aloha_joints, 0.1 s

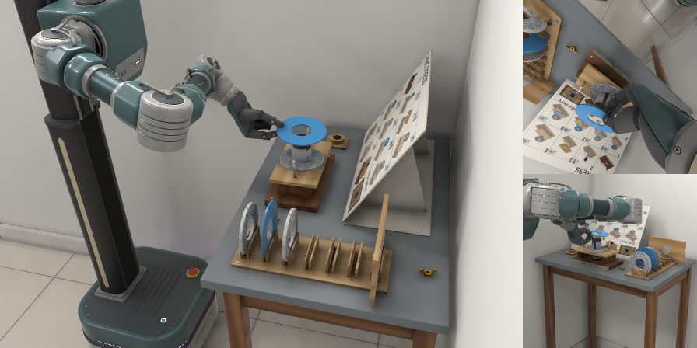R joints 81 25 -102 127 26 -95 -76, 501 13 933, 100 4 -7, -7 0 -100, 0, tips 15 40 124, 23 53 125, 6 52 125, -10 43 56, -22 42 51. Torso joints 651. Base. Camera 842 -1023 1540, -29 77 -56, 95 32 -5
[1.414, 0.428, -1.776, 2.223, 0.460, -1.656, -1.334, 0.00, 0.015, 0.040, 0.124, 0.023, 0.053, 0.125, 0.006, 0.052, 0.125, -0.010, 0.043, 0.056, -0.022, 0.042, 0.051, 0.651, 0.000, 0.000, 0.000]

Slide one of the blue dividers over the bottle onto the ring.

[1.413, 0.428, -1.776, 2.224, 0.458, -1.657, -1.331, 0.00, 0.016, 0.059, 0.116, 0.021, 0.044, 0.122, 0.005, 0.042, 0.119, -0.010, 0.044, 0.056, -0.021, 0.041, 0.051, 0.651, 0.000, 0.000, 0.000]
